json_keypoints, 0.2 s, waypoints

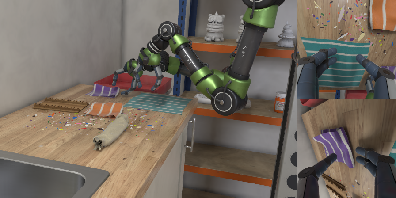R 662 -50 950, 58 0 -81, -81 0 -58, 41, tips 0 -30 146, 12 28 147, -12 28 146. L 487 93 1010, 5 0 -100, 100 0 5, 42, tips 0 30 146, 12 -29 147, -12 -29 147. Base. Camera 93 1395 1330, 27 -92 -27, -95 -30 5
{"right": {"points": [591.6, -50.4, 1047.0, 686.6, -50.2, 967.5, 636.7, -50.3, 931.6], "thumb": [0.0, -30.0, 145.6], "index": [11.5, 28.5, 146.5], "middle": [-11.5, 28.4, 146.4]}, "left": {"points": [481.1, 92.6, 1130.1, 518.1, 92.9, 1011.9, 456.4, 92.9, 1008.7], "thumb": [0.0, 29.9, 145.5], "index": [11.5, -28.9, 146.7], "middle": [-11.5, -29.1, 147.0]}, "base": [0.0, 0.0, 0.000]}

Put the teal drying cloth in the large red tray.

{"right": {"points": [569.9, -53.1, 1055.8, 666.0, -52.7, 977.5, 616.4, -52.7, 941.0], "thumb": [0.0, -30.4, 145.6], "index": [11.5, 28.8, 146.5], "middle": [-11.5, 28.7, 146.4]}, "left": {"points": [477.3, 92.3, 1127.3, 516.7, 92.3, 1009.7, 454.0, 92.2, 1005.4], "thumb": [0.0, 30.9, 145.0], "index": [11.5, -29.2, 146.2], "middle": [-11.5, -29.2, 147.0]}, "base": [0.0, -0.8, 0.000]}
